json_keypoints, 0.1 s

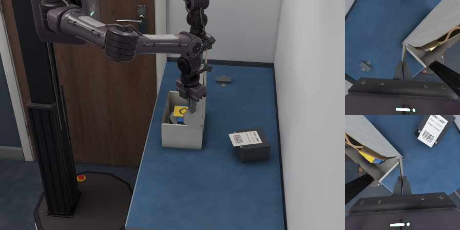R 527 -176 226, 6 7 -100, 78 -63 0, 2. L 528 130 227, 6 -7 -100, -78 -63 -1, 2. Base. Camera 641 -1725 1351, -10 80 -60, 99 12 0
{"right": {"points": [520.1, -184.5, 345.8, 518.3, -169.2, 226.3, 535.8, -183.3, 226.3]}, "left": {"points": [520.4, 138.2, 346.1, 519.0, 123.3, 226.5, 536.4, 137.4, 226.6]}, "base": [0.0, 0.0, 0.000]}

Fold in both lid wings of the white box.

{"right": {"points": [512.5, -176.2, 346.1, 512.2, -160.4, 226.5, 527.9, -178.0, 226.5]}, "left": {"points": [512.5, 129.5, 345.9, 512.5, 114.0, 226.3, 528.2, 131.7, 226.4]}, "base": [-0.1, 0.0, 0.000]}
